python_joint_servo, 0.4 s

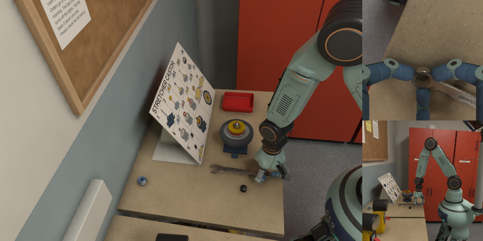R joints 39 25 140 17 11 -36, 238 -201 2, 1 0 -100, 94 -34 1, 23, tips 0 -20 131, 17 11 131, -16 10 130. Torso joints 308. Base. Camera 522 332 886, -2 -70 -71, -98 14 -11
arm.servo_j([0.674, 0.437, 2.437, 0.303, 0.196, -0.621])
arm.gripper.move(0.023)
arm.move_thumb(0.000, -0.020, 0.131)
arm.move_index(0.017, 0.011, 0.131)
arm.move_middle(-0.016, 0.010, 0.130)
torso.move(0.308)
base.move(0.000, 0.000, 0.000)

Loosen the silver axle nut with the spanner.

arm.servo_j([0.673, 0.440, 2.436, 0.302, 0.194, -0.619])
arm.gripper.move(0.032)
arm.move_thumb(0.000, -0.026, 0.131)
arm.move_index(0.022, 0.014, 0.131)
arm.move_middle(-0.021, 0.013, 0.131)
